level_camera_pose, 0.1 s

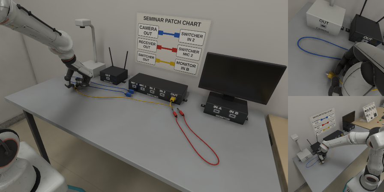R -365 452 808, -31 95 -6, 59 24 77, 0, tips 25 52 154, 26 81 156, 9 62 105, -14 57 94, -30 56 85. Base. Camera 467, 3 51 86, 100 -6 0
R409613452469595494559524577000t500500500i500500500m500500500r500500500l500500500 B500500500

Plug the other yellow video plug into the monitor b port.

R407615450474597500560517578000t500501500
